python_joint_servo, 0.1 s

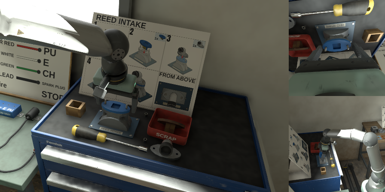R joints 4 14 -39 100 22 60 130, 467 -275 77, 26 1 -97, 0 100 1, 102. Torso joints 431. Camera -94 -447 522, 81 13 -57, 23 -97 11
arm.servo_j([0.062, 0.246, -0.686, 1.737, 0.382, 1.048, 2.261])
arm.gripper.move(0.102)
torso.move(0.431)

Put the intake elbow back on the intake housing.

arm.servo_j([0.056, 0.229, -0.691, 1.715, 0.366, 1.080, 2.278])
